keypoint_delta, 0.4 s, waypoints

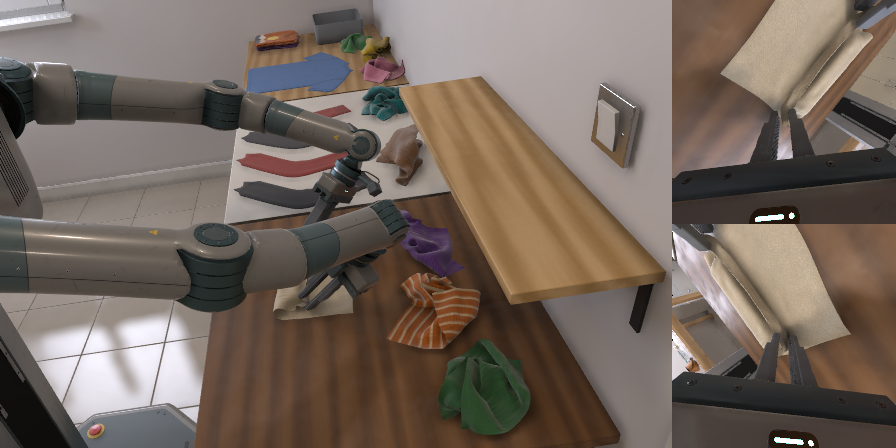R -138 743 830, -63 76 16, 50 56 -67, 17. L -157 742 1038, -61 74 -28, -34 -57 -75, 17. Base. Camera 1528, -6 56 82, 99 11 0

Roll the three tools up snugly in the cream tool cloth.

R514474496543538494570532505 L515474501538540516568535511 B500500500
